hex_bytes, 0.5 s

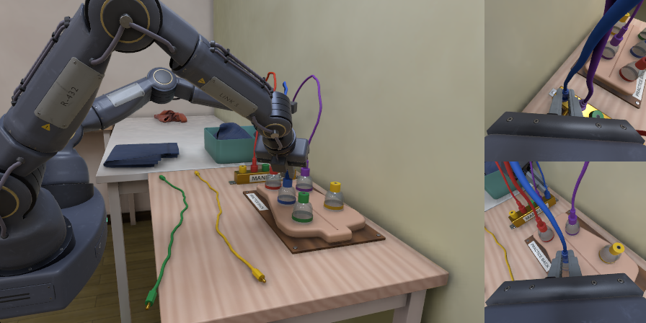R 113 249 794, 24 71 66, 94 0 -34, 11. L 148 289 1092, 51 70 -49, -69 0 -72, 11. Base. Camera 363, 0 27 96, 100 -1 0

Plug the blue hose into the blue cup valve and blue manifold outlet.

7EE7FD80F7F58077F5D027F080580E800800800D02800800800
